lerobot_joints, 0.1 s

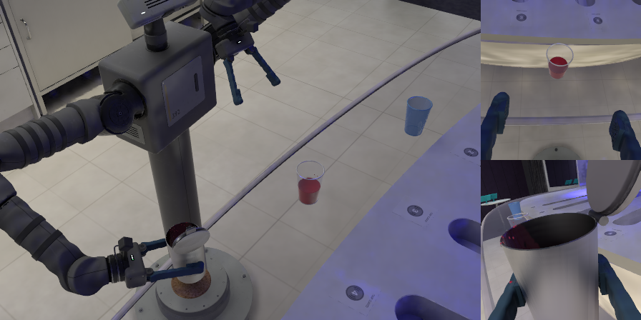R joints 25 106 -60 110 8 60 -146, 436 -399 111, 57 81 -15, 82 -57 1, 79. L joints 133 32 -78 142 -113 105 -115, 332 49 280, 62 -17 -77, -26 -96 0, 124. Camera 989 -937 1063, -45 61 -66, 82 57 -4
{"right_j1.pos": 25.4, "right_j2.pos": 106.3, "right_j3.pos": -59.5, "right_j4.pos": 109.6, "right_j5.pos": 7.6, "right_j6.pos": 60.0, "right_j7.pos": -145.7, "right_grip.pos": 64, "left_j1.pos": 133.0, "left_j2.pos": 32.1, "left_j3.pos": -77.6, "left_j4.pos": 141.7, "left_j5.pos": -113.0, "left_j6.pos": 105.4, "left_j7.pos": -114.6, "left_grip.pos": 100}

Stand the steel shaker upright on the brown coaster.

{"right_j1.pos": 25.4, "right_j2.pos": 106.4, "right_j3.pos": -59.6, "right_j4.pos": 109.6, "right_j5.pos": 7.6, "right_j6.pos": 59.9, "right_j7.pos": -145.8, "right_grip.pos": 45, "left_j1.pos": 133.0, "left_j2.pos": 32.1, "left_j3.pos": -77.7, "left_j4.pos": 141.7, "left_j5.pos": -113.0, "left_j6.pos": 105.5, "left_j7.pos": -114.6, "left_grip.pos": 100}
